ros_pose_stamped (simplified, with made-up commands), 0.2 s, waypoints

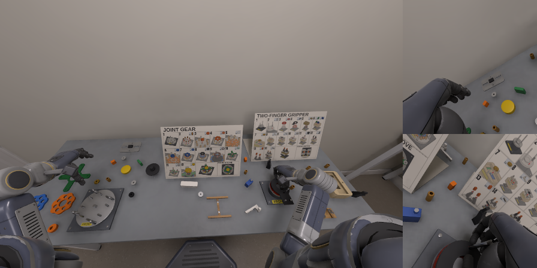R 396 -404 70, -8 0 -100, 100 -2 -8, 10, tips 17 30 106, 18 64 108, 6 45 63, -10 43 56, -22 42 51. L 406 438 252, 17 3 -98, -97 -17 -17, 95, tips 15 9 124, 21 -101 126, 4 -102 125, -13 -103 122, -28 -102 104. Base. Head -3 46. Camera 113 -4 726, 69 -3 -72, -5 -100 0
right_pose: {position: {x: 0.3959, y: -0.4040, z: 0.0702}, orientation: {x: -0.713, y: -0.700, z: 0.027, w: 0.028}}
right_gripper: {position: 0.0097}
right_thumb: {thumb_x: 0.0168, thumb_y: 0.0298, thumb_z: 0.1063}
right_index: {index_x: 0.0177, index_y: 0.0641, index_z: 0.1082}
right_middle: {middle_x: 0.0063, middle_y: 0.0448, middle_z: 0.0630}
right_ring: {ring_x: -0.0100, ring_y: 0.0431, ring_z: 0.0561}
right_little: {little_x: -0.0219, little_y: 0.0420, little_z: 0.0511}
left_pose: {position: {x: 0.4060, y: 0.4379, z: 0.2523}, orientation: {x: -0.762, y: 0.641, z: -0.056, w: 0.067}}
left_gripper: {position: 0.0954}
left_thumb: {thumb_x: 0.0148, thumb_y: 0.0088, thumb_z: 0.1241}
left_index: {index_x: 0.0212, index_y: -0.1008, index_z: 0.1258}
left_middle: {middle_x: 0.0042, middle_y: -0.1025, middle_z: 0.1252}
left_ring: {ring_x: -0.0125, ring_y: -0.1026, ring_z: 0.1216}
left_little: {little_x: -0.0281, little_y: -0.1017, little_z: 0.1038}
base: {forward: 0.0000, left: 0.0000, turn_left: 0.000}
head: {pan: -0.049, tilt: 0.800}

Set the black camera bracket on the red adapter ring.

right_pose: {position: {x: 0.3958, y: -0.4047, z: 0.0658}, orientation: {x: -0.713, y: -0.700, z: 0.027, w: 0.027}}
right_gripper: {position: 0.0000}
right_thumb: {thumb_x: 0.0167, thumb_y: 0.0349, thumb_z: 0.1022}
right_index: {index_x: 0.0189, index_y: 0.0572, index_z: 0.1052}
right_ring: {ring_x: -0.0102, ring_y: 0.0430, ring_z: 0.0558}
right_little: {little_x: -0.0214, little_y: 0.0415, little_z: 0.0514}
left_gripper: {position: 0.0949}
left_thumb: {thumb_x: 0.0149, thumb_y: 0.0090, thumb_z: 0.1242}
left_index: {index_x: 0.0212, index_y: -0.1022, index_z: 0.1257}
left_middle: {middle_x: 0.0043, middle_y: -0.1027, middle_z: 0.1257}
left_ring: {ring_x: -0.0125, ring_y: -0.1027, ring_z: 0.1216}
left_little: {little_x: -0.0284, little_y: -0.1022, little_z: 0.1039}
base: {forward: -0.0001, left: 0.0002, turn_left: 0.000}
